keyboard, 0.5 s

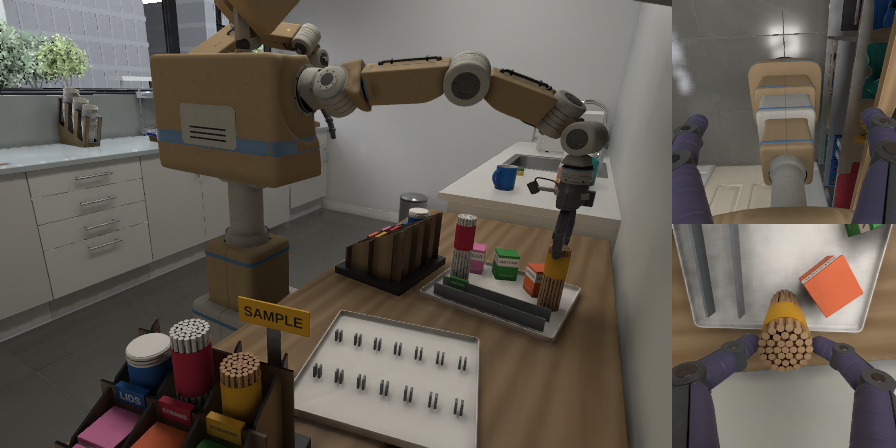R 493 322 817, 0 100 0, 64 0 77, 42, tips 0 -28 146, 0 30 147. L -69 157 1425, 0 100 0, 85 0 -52, 126, tips 0 75 146, 0 -74 147. Base. Camera 1309, 1 32 95, 100 -3 0

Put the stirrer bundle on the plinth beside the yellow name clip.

R> r18 w1 x17 thumb 0 5 -1 index 0 -7 -2
